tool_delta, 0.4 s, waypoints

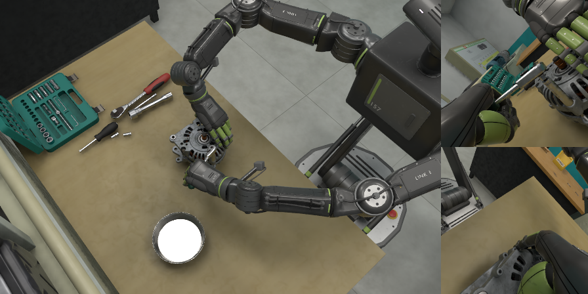R -28 1117 669, -8 100 3, 76 8 -64, 96, tips 13 -20 120, 21 97 126, 5 110 124, -13 118 114, -28 108 100. L -89 1098 494, -46 87 19, 68 48 -56, 0, tips 21 -65 106, 21 -43 63, 5 -40 64, -10 -37 59, -22 -36 55. Camera 1968, -1 88 47, 100 1 0

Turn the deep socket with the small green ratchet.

R500498506503502500498t496533507i501486502m499486502r499490504l500495503 L502498503503503501500t504483485i498505499m500500500r500499499l500497496
